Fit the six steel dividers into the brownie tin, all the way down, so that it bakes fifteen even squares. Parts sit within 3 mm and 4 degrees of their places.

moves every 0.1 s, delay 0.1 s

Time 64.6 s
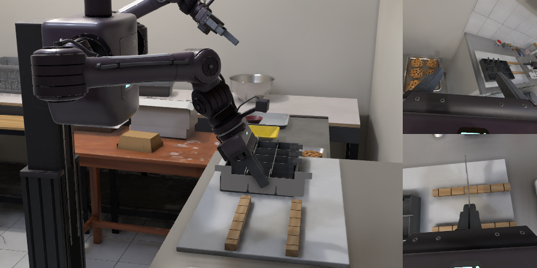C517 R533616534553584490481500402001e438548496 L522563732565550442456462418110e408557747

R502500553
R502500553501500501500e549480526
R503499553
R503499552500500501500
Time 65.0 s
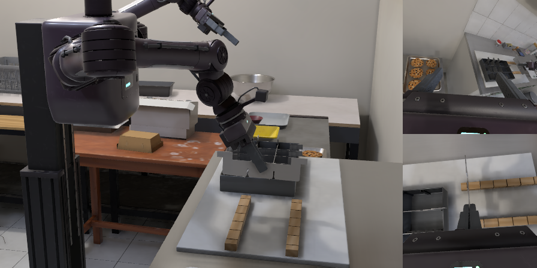C517 R535616558552585490481500402001e460539505 L522563732565550442456462418110e408556747

R503500551500500501500e544486540
R502501549e537480545
R502504540e529486541
R501507530501500501500e521496530
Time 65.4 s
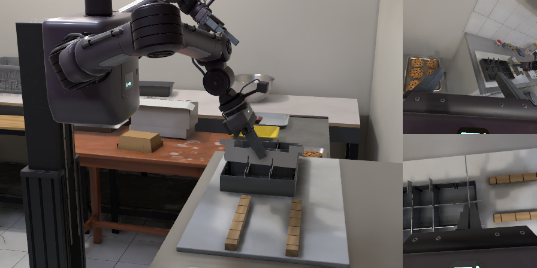C517 R537617581551586490481500402001e479532523 L522563732565550442456462418110e408556747

R499509516501500501500
R499510504
R499506499
R499501499
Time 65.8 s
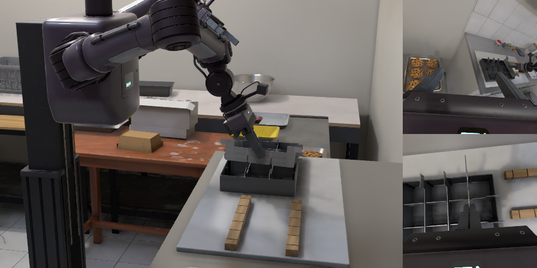C517 R537621590550586490480500402001e485532531 L522563732565550442456462419110e408557747

hold
hold
R498500499
R498502498
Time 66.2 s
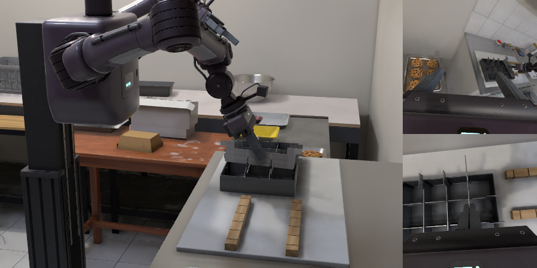C517 R537621590550586490480500402001e485532531 L522563732565550442456462419110e408556747

R498503497
R499504498
R500504499
R501503499
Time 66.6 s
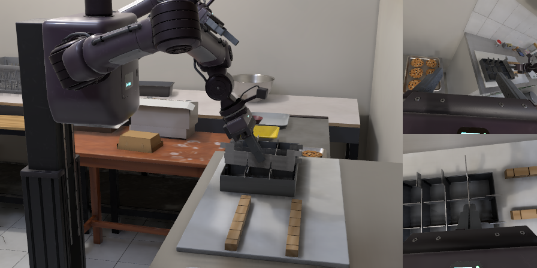C517 R537623589550586490480500402001e486533531 L522563732565550442456462419110e408556747

R501502499
R500502499500500499500
R499502499500500498500
R498503499499500497500
